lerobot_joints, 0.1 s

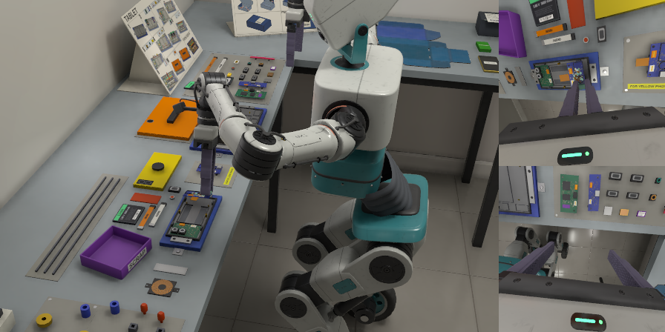R joints 158 79 -120 122 -59 115 -134, 285 -360 964, 0 0 -100, 0 -100 0, 128. L joints 121 63 -106 122 100 -108 61, 356 342 873, -3 30 -95, 7 -95 -30, 15. Torso joints 196. Base. Camera -58 1503 1726, 21 -82 -54, -96 -26 2
{"right_j1.pos": 157.7, "right_j2.pos": 79.0, "right_j3.pos": -119.6, "right_j4.pos": 121.8, "right_j5.pos": -59.0, "right_j6.pos": 114.8, "right_j7.pos": -133.6, "right_grip.pos": 100, "left_j1.pos": 121.3, "left_j2.pos": 62.8, "left_j3.pos": -105.9, "left_j4.pos": 122.5, "left_j5.pos": 99.9, "left_j6.pos": -108.4, "left_j7.pos": 60.5, "left_grip.pos": 12, "t1.pos": 196.1, "forward.pos": 0.0, "left.pos": 0.0, "turn_left.pos": 0.0}

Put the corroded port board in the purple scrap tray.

{"right_j1.pos": 157.8, "right_j2.pos": 78.9, "right_j3.pos": -119.6, "right_j4.pos": 121.8, "right_j5.pos": -59.0, "right_j6.pos": 114.8, "right_j7.pos": -133.5, "right_grip.pos": 100, "left_j1.pos": 122.5, "left_j2.pos": 66.3, "left_j3.pos": -104.6, "left_j4.pos": 117.5, "left_j5.pos": 99.0, "left_j6.pos": -110.5, "left_j7.pos": 52.4, "left_grip.pos": 0, "t1.pos": 196.1, "forward.pos": -0.2, "left.pos": 0.0, "turn_left.pos": 0.0}
